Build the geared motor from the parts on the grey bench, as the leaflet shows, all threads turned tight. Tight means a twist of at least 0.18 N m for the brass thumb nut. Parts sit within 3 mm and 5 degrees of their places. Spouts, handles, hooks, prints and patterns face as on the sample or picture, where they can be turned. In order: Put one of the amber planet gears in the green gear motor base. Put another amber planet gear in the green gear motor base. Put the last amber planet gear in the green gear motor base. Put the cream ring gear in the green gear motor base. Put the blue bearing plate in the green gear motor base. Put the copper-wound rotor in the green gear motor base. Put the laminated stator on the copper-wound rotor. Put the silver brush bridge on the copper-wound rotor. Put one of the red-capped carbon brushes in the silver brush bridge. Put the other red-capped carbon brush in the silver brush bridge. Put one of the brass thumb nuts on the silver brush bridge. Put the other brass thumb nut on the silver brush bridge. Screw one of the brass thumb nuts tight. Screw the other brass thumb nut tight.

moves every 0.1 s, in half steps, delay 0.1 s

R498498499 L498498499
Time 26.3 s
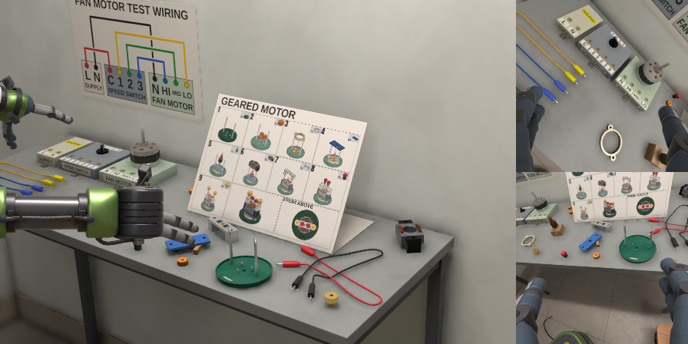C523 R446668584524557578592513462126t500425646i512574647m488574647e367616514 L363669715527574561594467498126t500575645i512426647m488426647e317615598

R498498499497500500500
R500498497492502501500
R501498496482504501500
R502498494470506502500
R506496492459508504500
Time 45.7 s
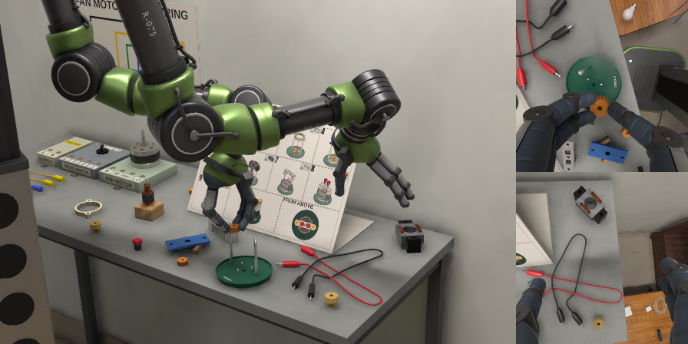C523 R548671614530594517579486440126t500425646i512574647m488574647e464614564 L480685616507600497413505451011t500515645i512486646m488486646e408615647

hold
hold
L501506498
L504516497
L505534498
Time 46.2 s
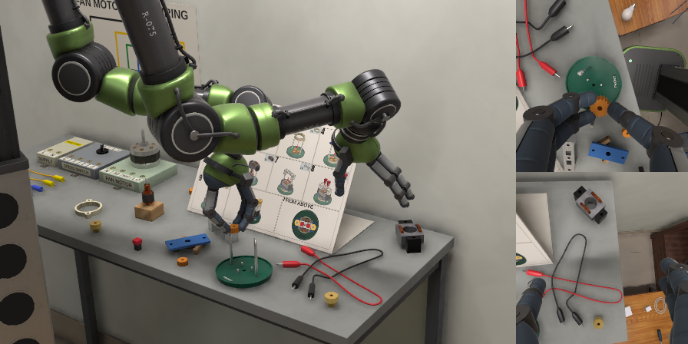C523 R548671614530594517579486440126t500425646i512574647m488574647e464614564 L480686615507600497412505452011t500515645i512486646m488486646e409614647

L503550499
L500562500
L497566501
L497560501
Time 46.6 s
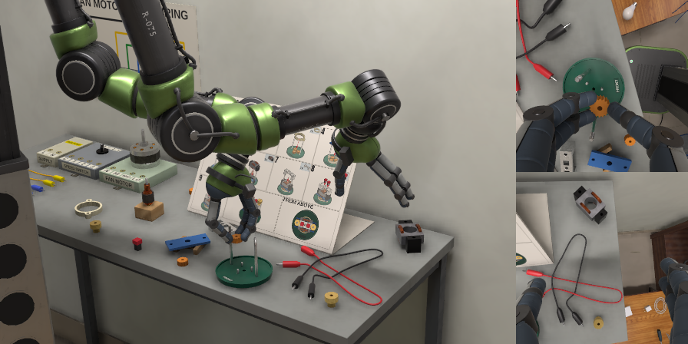C523 R548671614530594517579486440126t500425646i512574647m488574647e464614564 L481692615507600497412505452011t500515645i512486646m488486646e411614646

L497552501
L497540501
L497532501
L497522501
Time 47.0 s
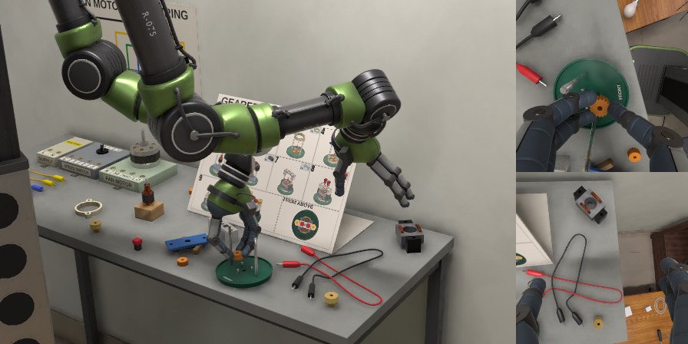C523 R548671614530594517579486440126t500425646i512574647m488574647e464614564 L481701615507600497412505452011t500515645i512486646m488486646e414613646

L497514501
hold
hold
hold
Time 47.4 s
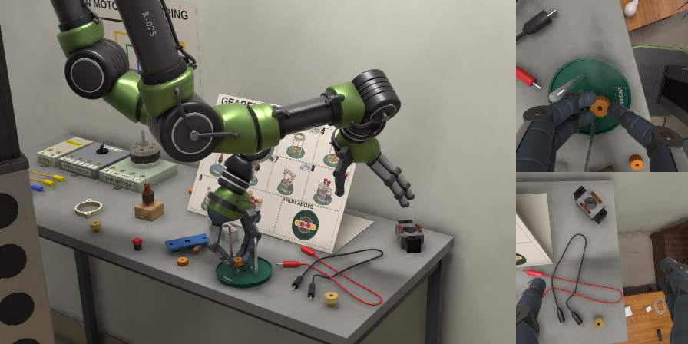C523 R548671614530594517579486440126t500425646i512574647m488574647e464614564 L481704615507600497412505452011t500515645i512486646m488486646e416613645

hold
hold
L497500501
hold
hold
L499498502
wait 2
L497500501500498500500
L497504501
L497506501
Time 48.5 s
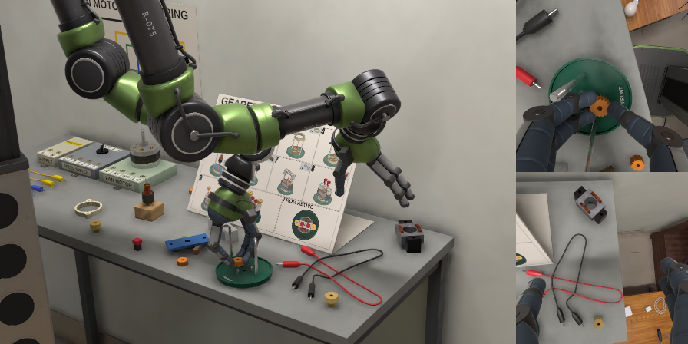C523 R548671614530594517579486440126t500425646i512574647m488574647e464614564 L481704615507600497412505452011t500515645i512486646m488486646e416613645

L497510501
L497510501
L497512501
L498510499
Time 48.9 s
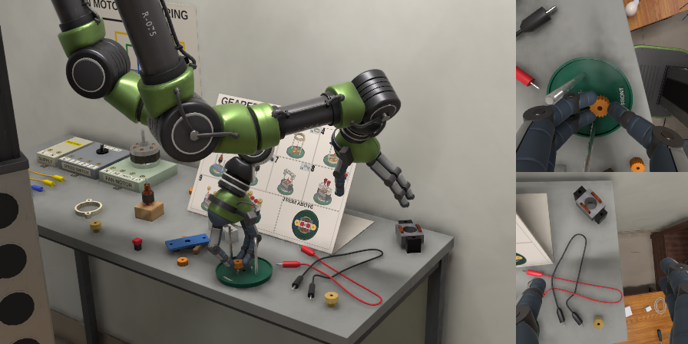C523 R548671614530594517579486440126t500425646i512574647m488574647e464614564 L481706616507600497413504451011t500515645i512486646m488486646e416612645

L498512499
L497512501
L497512501
L497510501
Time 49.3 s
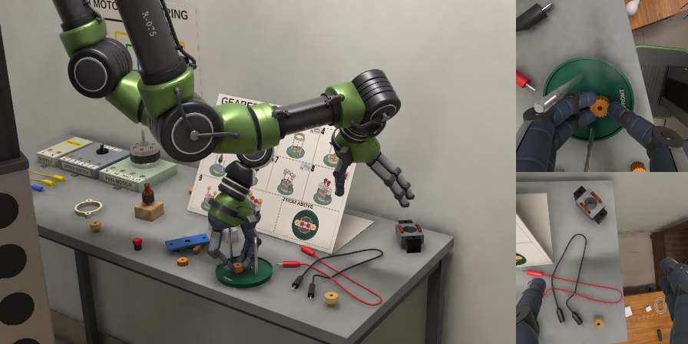C523 R548671614530594517579486440126t500425646i512574647m488574647e464614564 L481708615507600497413505451011t500515645i512486646m488486646e417612645

L497512501
hold
L497506501
L497498501
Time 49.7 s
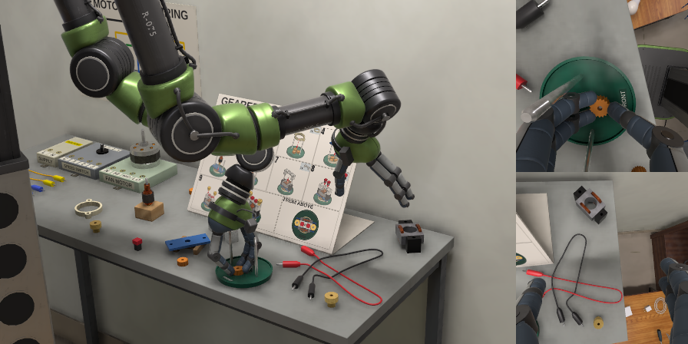C523 R548671614530594517579486440126t500425646i512574647m488574647e464614564 L481709615507600497413505451011t500514645i512486646m488486646e418612645

hold
Lt500493498
hold
hold
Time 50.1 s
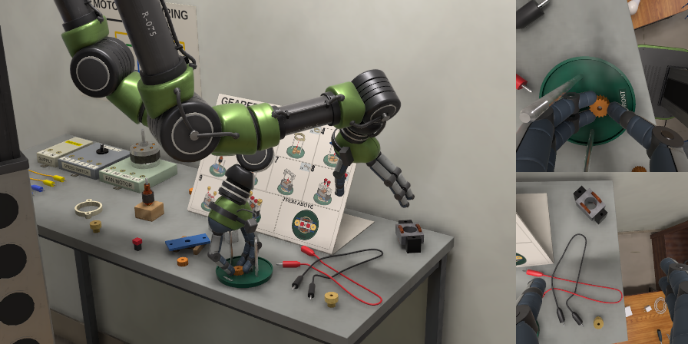C523 R548671614530594517579486440126t500425646i512574647m488574647e464614564 L481709616507600497413505451011t500514645i512486646m488486646e418612645

hold
Lt500494498i500507498m500505499
Lt500498499i500503499m500502499
Lt500501500i500499500m500499500
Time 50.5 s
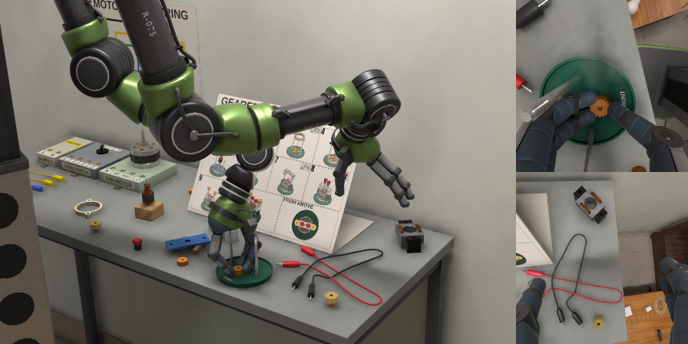C523 R548671614530594517579486440126t500425646i512574647m488574647e464614564 L481709615507600497413505451012t500515645i512486646m488486646e418612645

Lt500502500i500498500m500498500
Lt500503500i500497500m500497500
Lt500502500
hold
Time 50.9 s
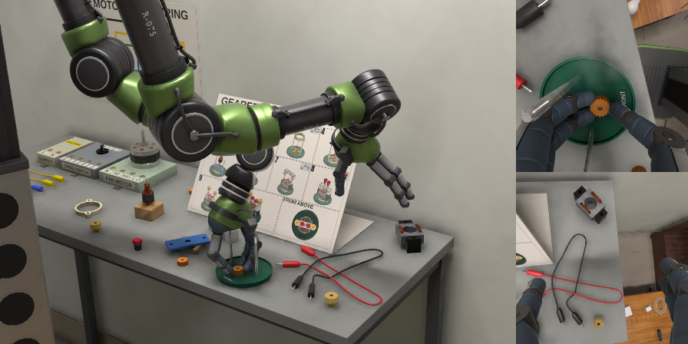C523 R548671614530594517579486440126t500425646i512574647m488574647e464614564 L481709615507600497413505451016t500517645i512483646m488485646e418612645

Lm500498500
Lt500501500
Li500501500
hold
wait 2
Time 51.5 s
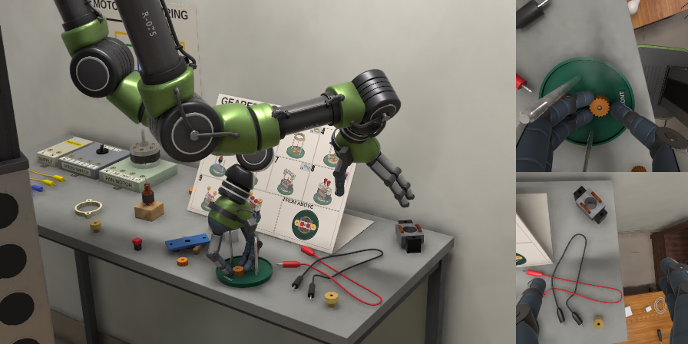C523 R548671614530594517579486440126t500425646i512574647m488574647e464614564 L481709615507600497413505451018t500518645i512483646m488483646e418612645

L497492501
L497482501
L497460501i500499500
L500436500
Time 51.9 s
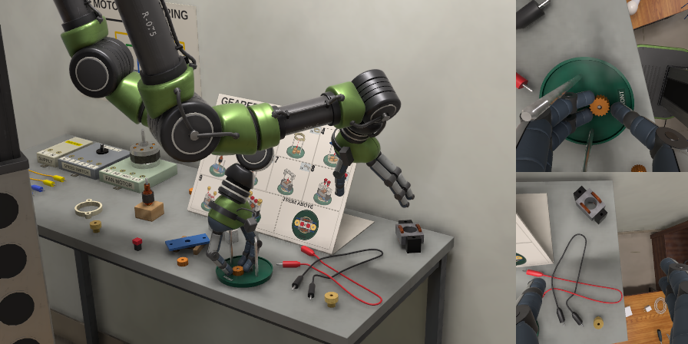C523 R548671614530594517579486440126t500425646i512574647m488574647e464614564 L480708616507600497413504451019t500519645i512483646m488482646e418612645

L498410499t500501500
L497392501i500499500
L497396501
L497412501
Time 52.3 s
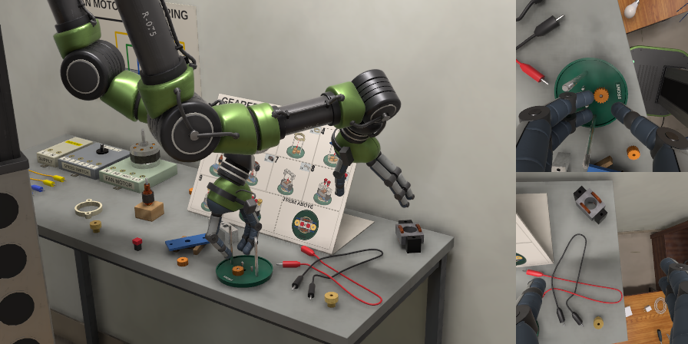C523 R548671614530594517579486441126t500425646i512574647m488574647e464614564 L481697615507600497413505451020t500519645i512482646m488482646e412614646

L497440501
hold
hold
hold
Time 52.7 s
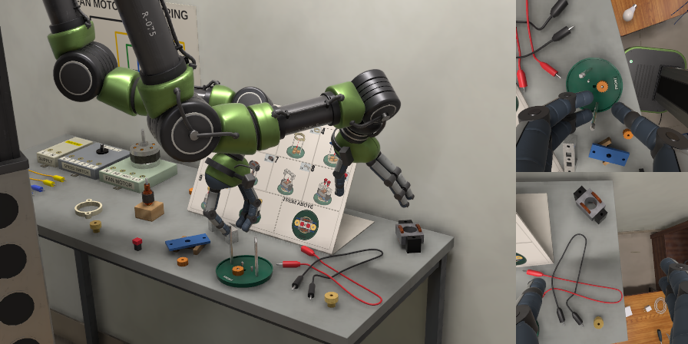C523 R548671614530594517579486440126t500425646i512574647m488574647e464614564 L481686616507600497413505451020t500520645i512482646m488482646e409614647

hold
hold
L495496502497500496500t500502500i500498500m500497500
L488492505498500492500
L475490511495500488500
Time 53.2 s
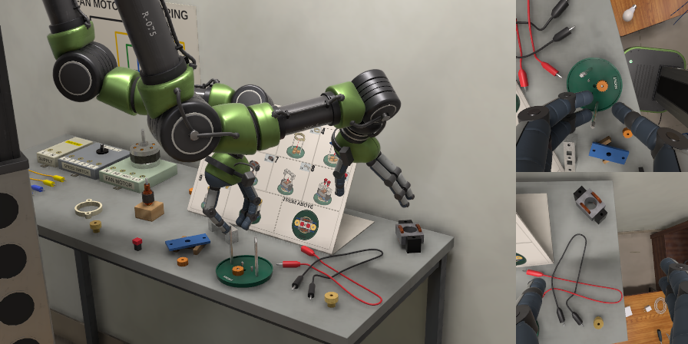C523 R548671614530594517579486440126t500425646i512574647m488574647e464614564 L480685616508600496413505451022t500520645i512481646m488481646e409614647

L461490520494500483500
L442498529494498483500
L424510538494498485500
L411530544
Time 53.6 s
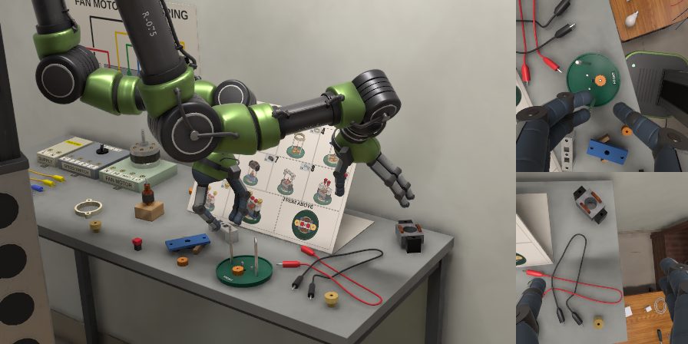C523 R548671614530594517579486441126t500425646i512574647m488574647e464614564 L475684619516599493414511450025t500521645i512480646m488480646e400616650

L405550547501498498500
L410566546503498506500
L419576542505498512500
L435576534506498517500
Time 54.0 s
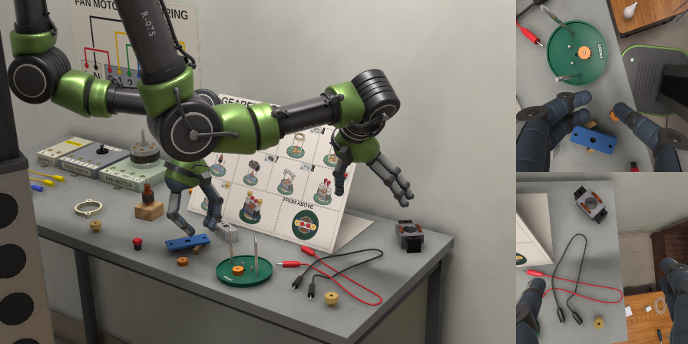C523 R548671614530594517579486441126t500425646i512574647m488574647e464614564 L461692626517598494414511450025t500522645i512480646m488480646e385616653

L446574527507500520500
L460562519509500521500
L472550514508500518500
L481536510507500516500
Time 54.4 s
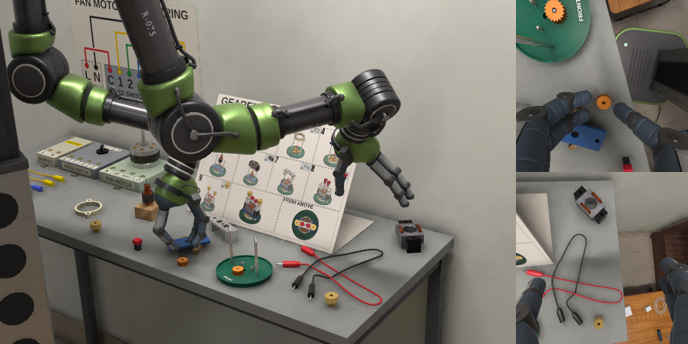C523 R548671614530594517579486440126t500425646i512574647m488574647e464614564 L454702630508600497414505450025t500522645i512480646m488480646e384616653

L487524507505500512500
L492514502
hold
hold
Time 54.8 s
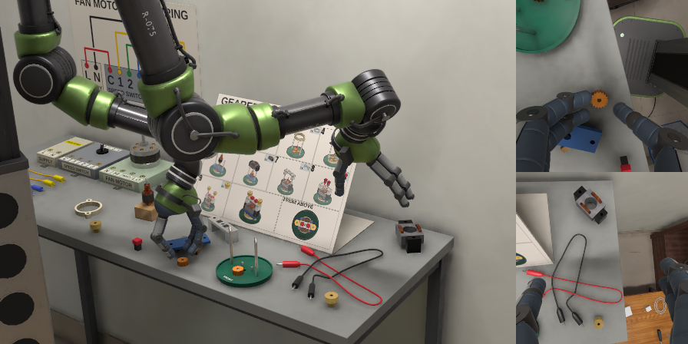C523 R548671614530594517579486441126t500425646i512574647m488574647e464614564 L451707631500600500414500450025t500522645i512480646m488480646e388617652

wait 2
L500502500
L502506501
L502514501
L502520501
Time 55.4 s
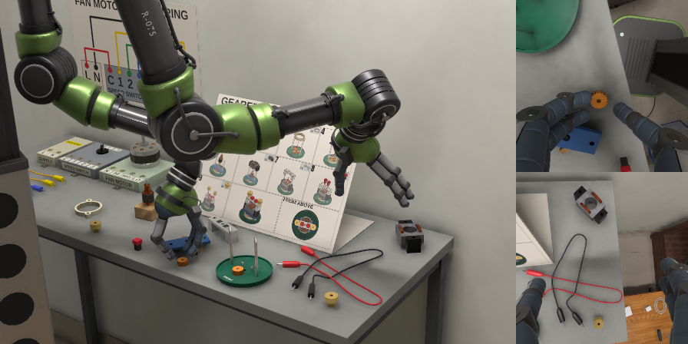C523 R548671614530594517579486441126t500425646i512574647m488574647e464614564 L451708631500600500414500450025t500522645i512480646m488480646e388617652

L502524501
L500522500
L500518500
L497512501
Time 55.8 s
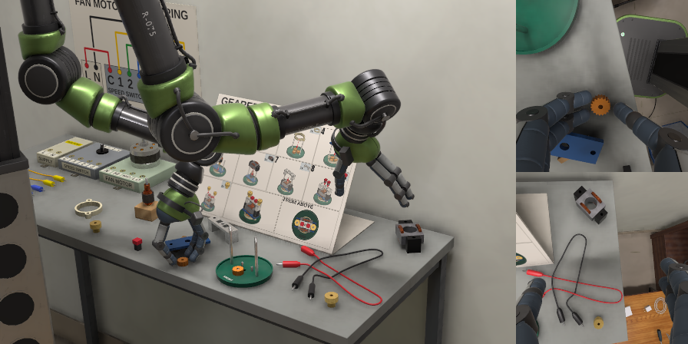C523 R548671614530594517579486441126t500425646i512574647m488574647e464614564 L452711631500600500414500450025t500522645i512480646m488480646e391617652

hold
hold
Lm500500501
Lt500500501i500499501
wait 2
Lt500496500i500504500m500504500
Lt500494500i500505500m500505500
Lm500505500
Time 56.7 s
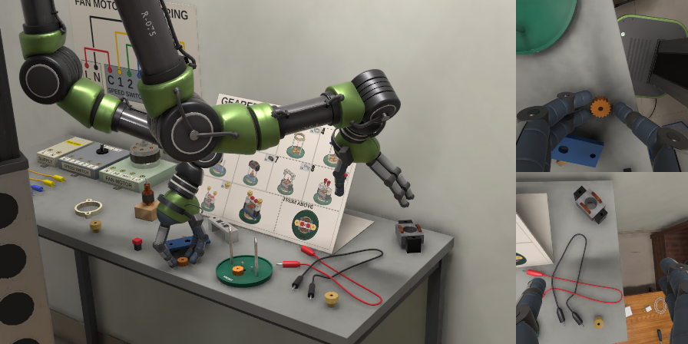C523 R548671614530594517579486440126t500425646i512574647m488574647e464614564 L452712631500600500414500450024t500521646i512480647m488480647e391617652

Lt500494500i500505500m500505500
Lt500494500i500505500m500505500
Lt500499500i500505500m500502500
Lt500496498i500502499m500502499
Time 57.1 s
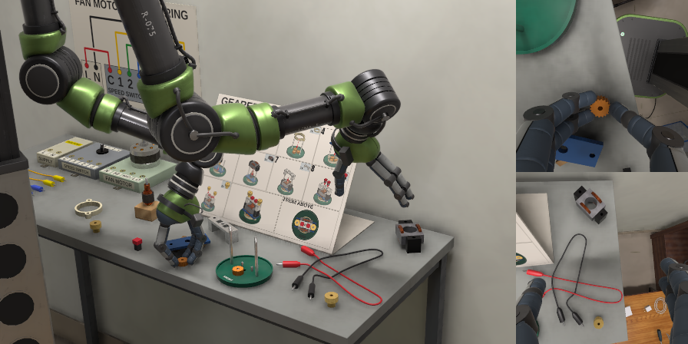C523 R548671614530594517579486440126t500425646i512574647m488574647e464614564 L452712631500600500414500450015t500517646i512485647m488485647e391617652

Lt500493497i500504498m500505498
Lt500488495i500506497m500507497
Lt500489496
Li500507497
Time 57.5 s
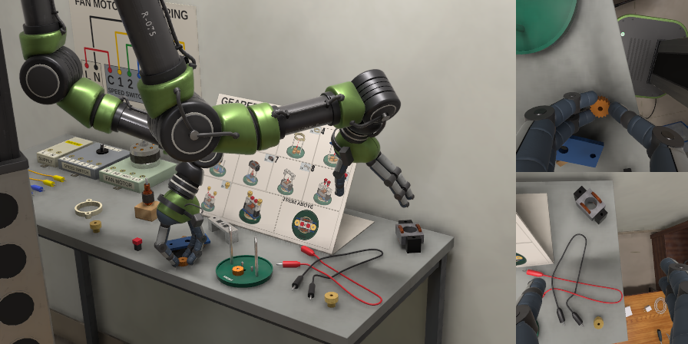C523 R548671614530594517579486441126t500425646i512574647m488574647e464614564 L452712631500600500414500450012t500515645i512486646m488486646e391617652

Lm500507498
hold
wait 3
L498496499
L498486499
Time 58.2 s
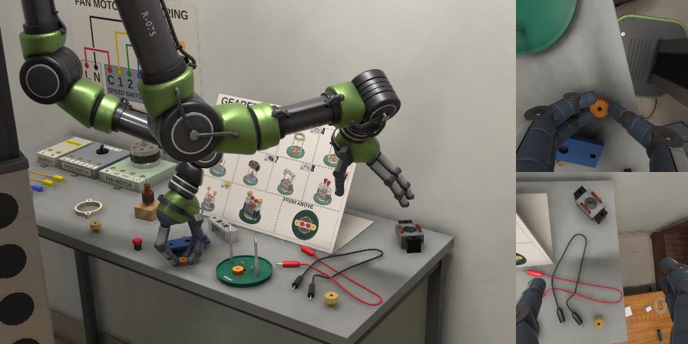C523 R548671614530594517579486441126t500425646i512574647m488574647e464614564 L452712631500600500414500450012t500515645i512486646m488486646e391617652

L500466500498500495500
L503444499497500489500
L509418496494502483500
L520396493492504477500
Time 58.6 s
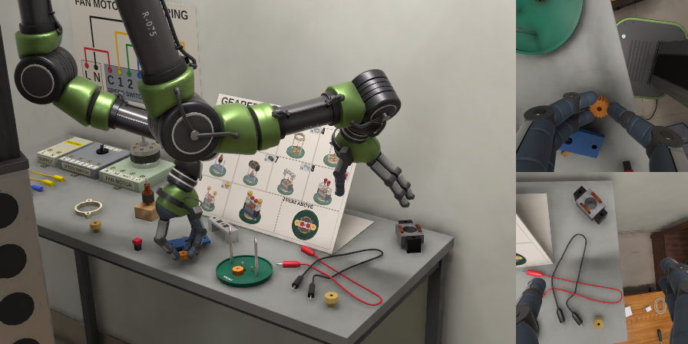C523 R548671614530594517579486441126t500425646i512574647m488574647e464614564 L452707631503600499414502450012t500514645i512486646m488485647e388617652

L536378488491504475500
L555370483492506473500
L582380477495508476500t500492497m500509497
L603402471496510482500
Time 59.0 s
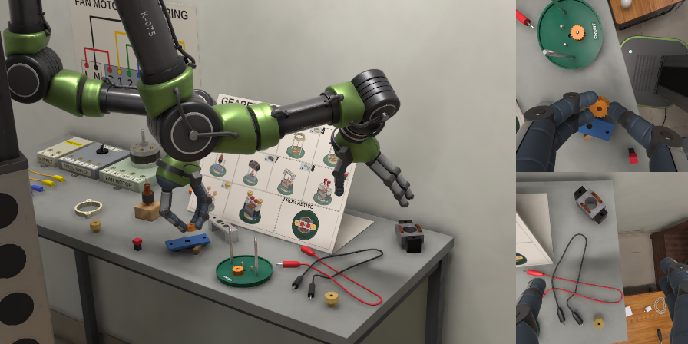C523 R548671614530594517579486441126t500425646i512574647m488574647e464614564 L457691630514599495413510451012t500514645i512486646m488485647e381616653

L617446467500510491500
L620490466502510501500
L599538471506510515500
L572570478509508525500
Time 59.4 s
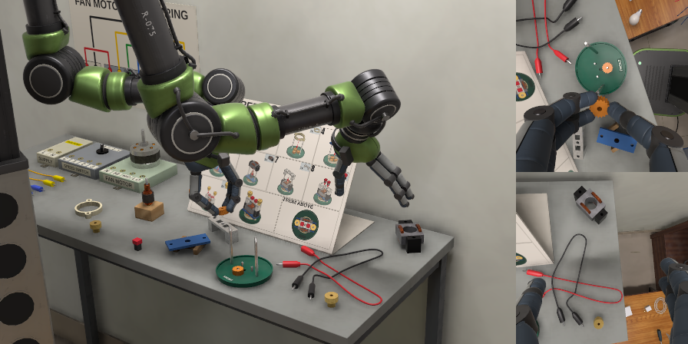C523 R548671614530594517579486440126t500425646i512574647m488574647e464614564 L476681625520598493411515456011t500515645i512486646m488486647e393617652

L540588486510504531500
L520590493510502531500
L505584498508500523500
L498576499
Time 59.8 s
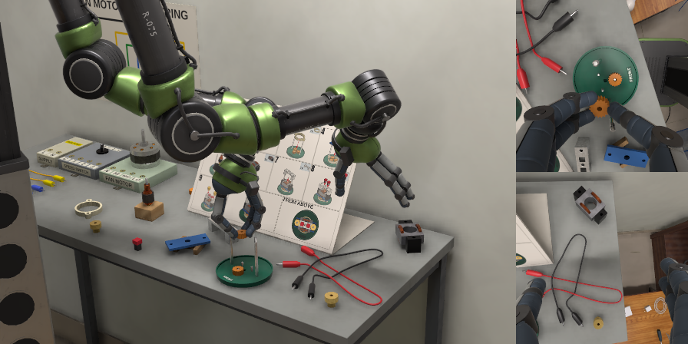C523 R548671614530594517579486440126t500425646i512574647m488574647e464614564 L483694622504600498409503459011t500515645i512486646m488486647e414613647

L496560500
L496542500
L497524501
hold
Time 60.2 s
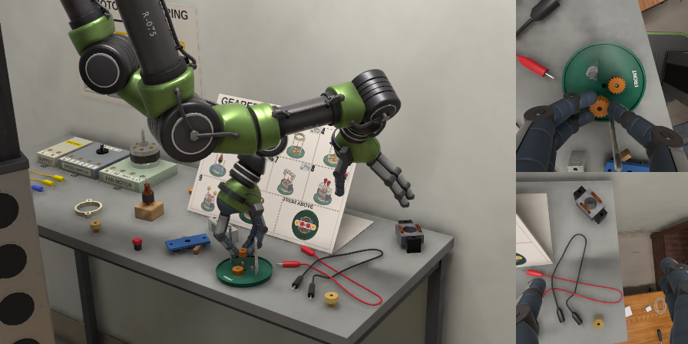C523 R548671614530594517579486440126t500425646i512574647m488574647e464614564 L483703622500600500409500459011t500515645i512486646m488486647e422610645

hold
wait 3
L497502501
L495504502
L495508502500502500500
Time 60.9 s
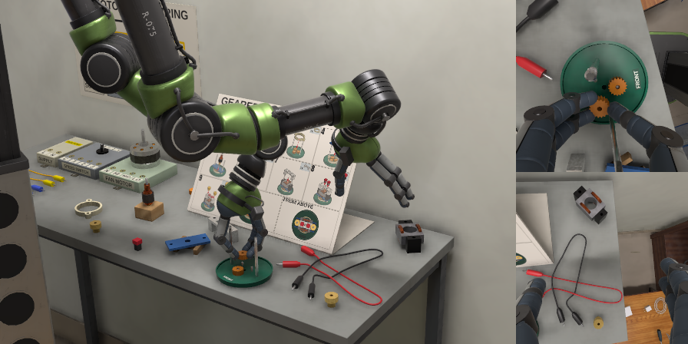C523 R548671614530594517579486440126t500425646i512574647m488574647e464614564 L483704622500600500409500459011t500515645i512486646m488486647e423610645

L496512500
L497514501
L497514501
L497514501
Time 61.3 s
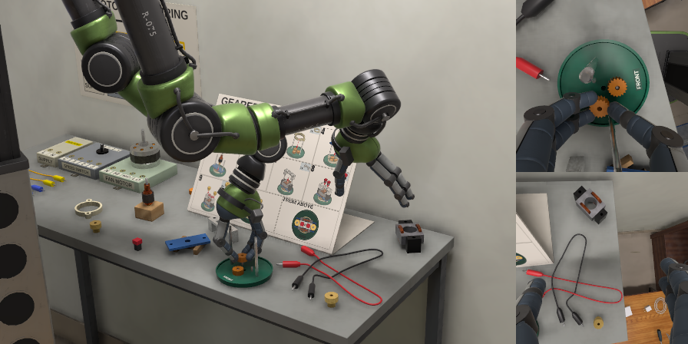C523 R548671614530594517579486440126t500425646i512574647m488574647e464614564 L483706622500600499409500460011t500515645i512486646m488486647e424610645

L497514501
L497514501
L497514501
hold
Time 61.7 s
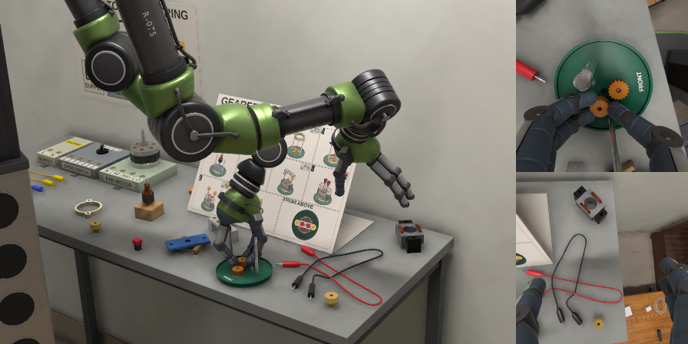C523 R548671614530594517579486440126t500425646i512574647m488574647e464614564 L483709622500600500408500460011t500515645i512486646m488486647e426609645

hold
hold
hold
L497498501
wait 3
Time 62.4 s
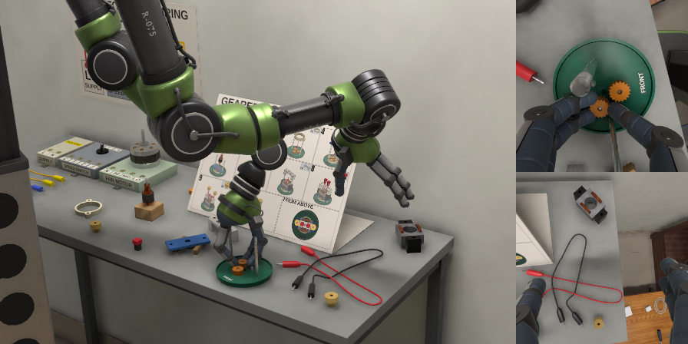C523 R548671614530594517579486440126t500425646i512574647m488574647e464614564 L483709622500600500408500460011t500515645i512486646m488486646e427609645

Lt500493498i500506498m500507497
Lt500497499i500502499m500503499
Lt500501500i500499500m500499500
Lt500502500i500498500m500498500
Lt500503500i500497500m500497500
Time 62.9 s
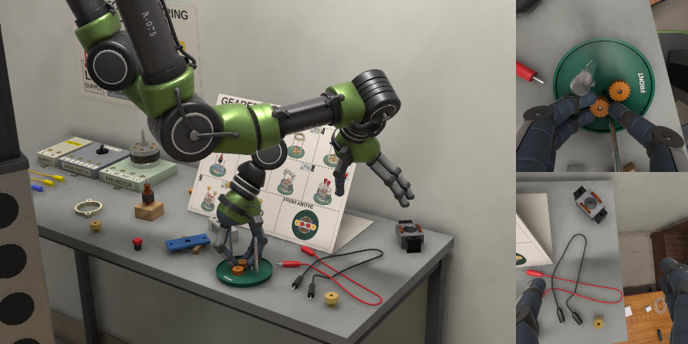C523 R548671614530594517579486440126t500425646i512574647m488574647e464614564 L483709623500600500408500460013t500516645i512485646m488485646e426609645

hold
hold
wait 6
L498494499
L498486499
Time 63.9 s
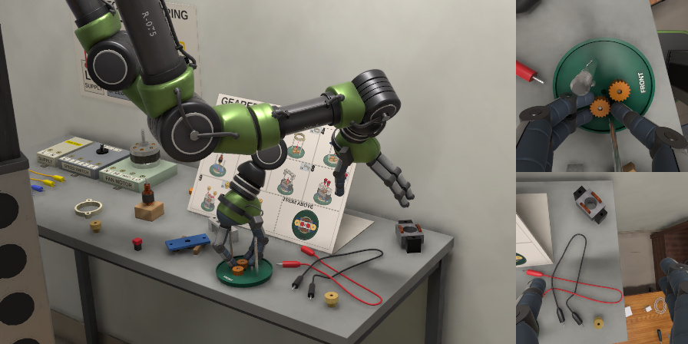C523 R548671614530594517579486440126t500425646i512574647m488574647e464614564 L483709623500600500408500460019t500519645i512483646m488482646e426609645

L498464499
L497440501i500499500m500499500
L497414501497500494500t500501500
L495396502496500486500
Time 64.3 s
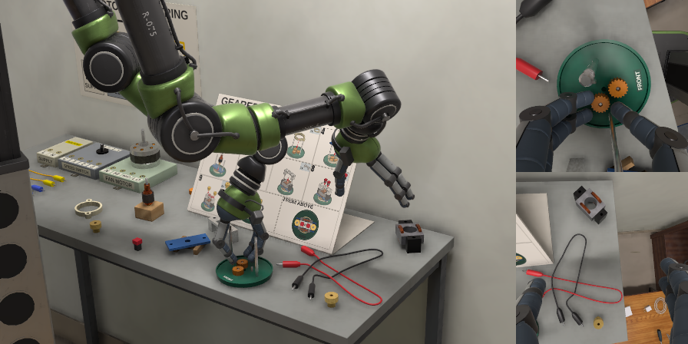C523 R548671614530594517579486440126t500425646i512574647m488574647e464614564 L483705622500600499408500460019t500519645i512482646m488482647e424610645

L495394502492500477500
L492404502491500472500
L492432502492500477500
L495460502
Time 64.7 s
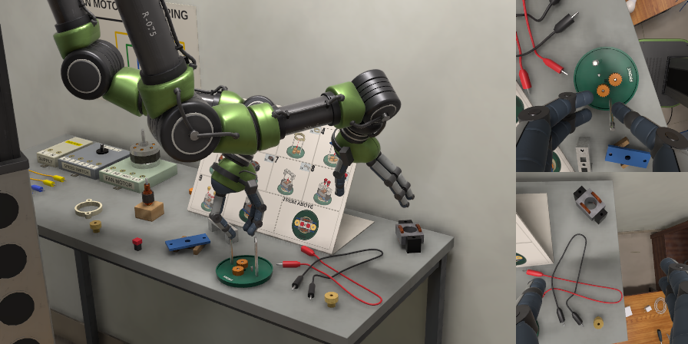C523 R548671614530594517579486441126t500425646i512574647m488574647e464614564 L483690622510599496409507459021t500520645i512482646m488482647e411614648

L497482501498500492500
hold
hold
hold
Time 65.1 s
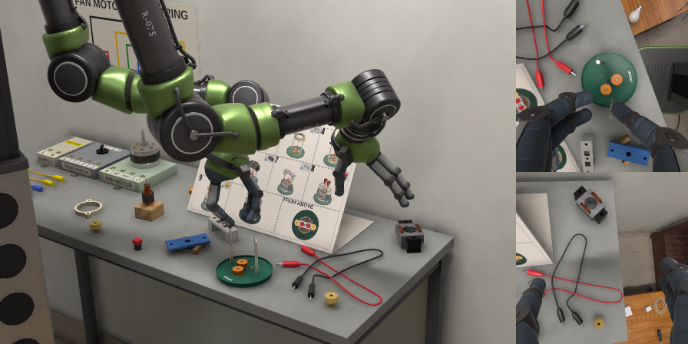C523 R548671614530594517579486440126t500425646i512574647m488574647e464614564 L483685623516599494410512459021t500520645i512482646m488481647e406615649

L501494503500494500500t500502500i500498500m500498500
L505490507497486501500
L513478519494470499500
L516468532491452500500
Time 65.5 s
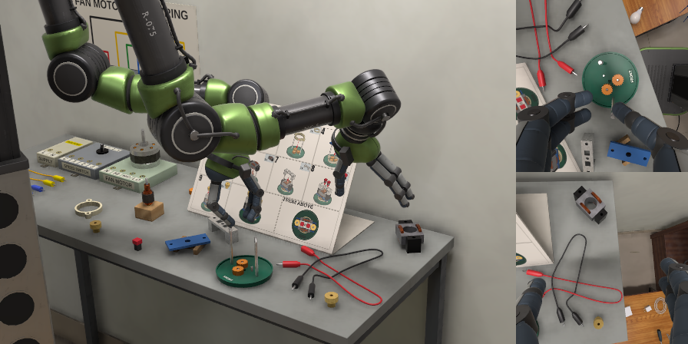C523 R548671614530594517579486441126t500425646i512574647m488574647e464614564 L483685623517598494411513457023t500521645i512481646m488480647e406615649

L513456555488430498500
L504446578486412497500
L485444604484400496500
L466444621484394496500
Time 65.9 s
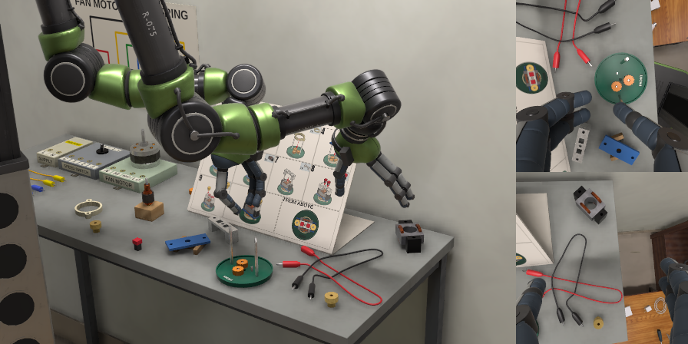C523 R548671614530594517579486441126t500425646i512574647m488574647e464614564 L486679630519598494428510431025t500522645i512480646m488480647e402616651

L447450635486392497500
L434456642488394498500
L425464646488396498500
L418472647490398497500
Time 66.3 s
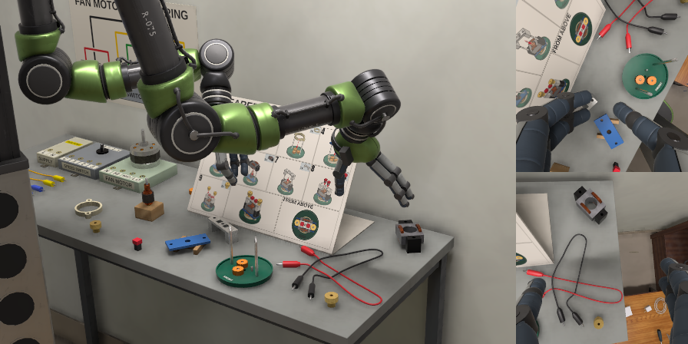C523 R548671614530594517579486441126t500425646i512574647m488574647e464614564 L480671650523597498477504403025t500522645i512480646m488480647e386617652

L412482648492400498500
L410490649494402499500
L408500648494404499500
L409510646494402499500
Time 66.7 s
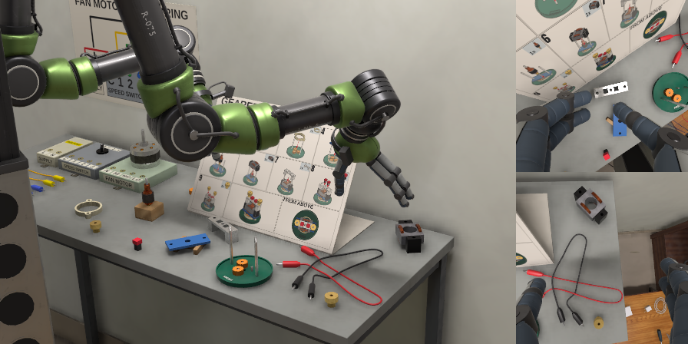C523 R548671614530594517579486441126t500425646i512574647m488574647e464614564 L467667673523597505530498405025t500522645i512480646m488480647e374615643

L411522647494400499500
L413534646492398498500
L421550641489394499500
L430566633487390499500
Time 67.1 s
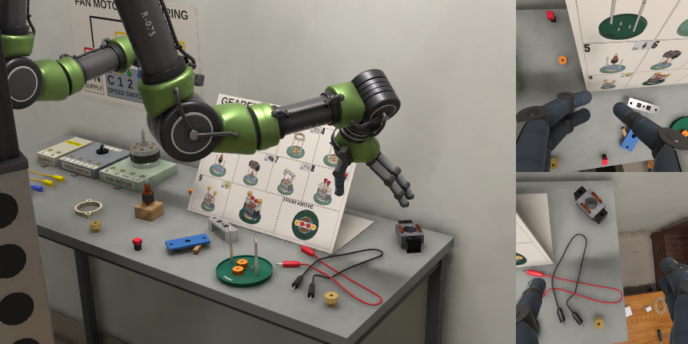C523 R548671614530594517579486441126t500425646i512574647m488574647e464614564 L456669692520597511569494428025t500522645i512480646m488480647e375614634

L447584619484388500500
L466600602480388503500
L490610579479394504500
L510614556478404506500
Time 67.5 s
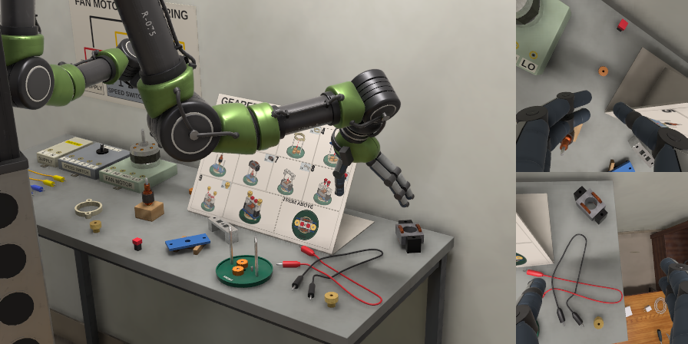C523 R548671614530594517579486441126t500425646i512574647m488574647e464614564 L445681714513598512598489486025t500522645i512480646m488480647e380615635

L527608534479418509500
L537598516483432509500
L537578503488450509500
L534560496491464509500
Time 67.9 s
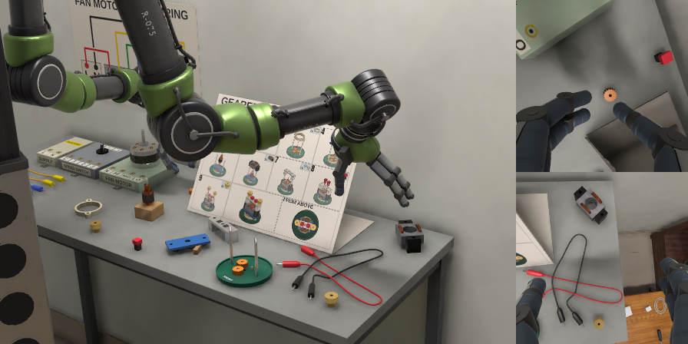C523 R548671615530594517579485441126t500425646i512574647m488574647e464614564 L447698721505600504594494534025t500522645i512480646m488480647e384616644

L525540496494476506500
L516526495495484504500
hold
hold
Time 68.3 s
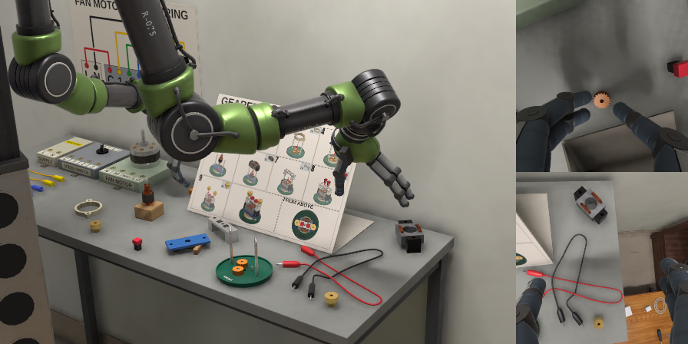C523 R548671614530594517579485441126t500425646i512574647m488574647e464614564 L452706721500600500587500549025t500522645i512480646m488480647e387617649

hold
hold
hold
L500504500
L500508500
